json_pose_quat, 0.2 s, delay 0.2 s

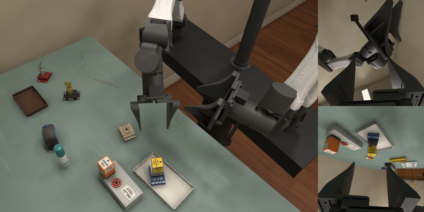R 471 104 144, 37 63 -68, -87 50 -1, 75. L 377 153 243, 42 -90 13, 91 42 -1, 75. Camera 746 462 757, -41 -51 -76, -80 60 4
{"right": {"position": [0.471, 0.104, 0.144], "rotation": [0.346, -0.459, 0.794, 0.195], "gripper": 0.075}, "left": {"position": [0.377, 0.153, 0.243], "rotation": [0.631, 0.352, 0.560, -0.405], "gripper": 0.075}}

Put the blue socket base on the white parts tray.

{"right": {"position": [0.466, 0.101, 0.139], "rotation": [0.334, -0.461, 0.799, 0.193]}, "left": {"rotation": [0.631, 0.353, 0.559, -0.405]}}
